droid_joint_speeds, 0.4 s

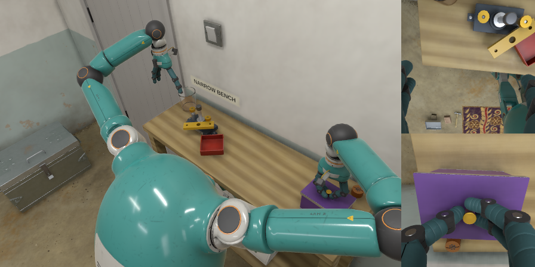R joints 141 96 -114 123 -71 81 139, 392 -314 994, -1 -1 -100, 2 100 -1, 4, tips 0 -13 145, 12 4 145, -12 13 146. L joints 132 103 -85 103 -66 109 -59, 399 407 1131, 0 1 -100, 0 -100 -1, 126, tips 0 75 145, 12 -74 147, -12 -74 147. Torso joints 431. Base. Camera -232 -498 1812, 48 57 -67, 68 -72 -13

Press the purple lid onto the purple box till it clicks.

[0.01, 0.01, 0.02, -0.01, 0.02, 0.02, 0.17, 0.90, 0.000, -0.017, 0.001, 0.000, 0.014, -0.001, 0.000, 0.018, -0.001, 0.00, 0.00, 0.00, 0.00, 0.00, 0.00, 0.00, 0.00, 0.000, 0.000, 0.000, 0.000, 0.000, 0.000, 0.000, 0.000, 0.000, 0.000, 0.000, 0.000, 0.000]
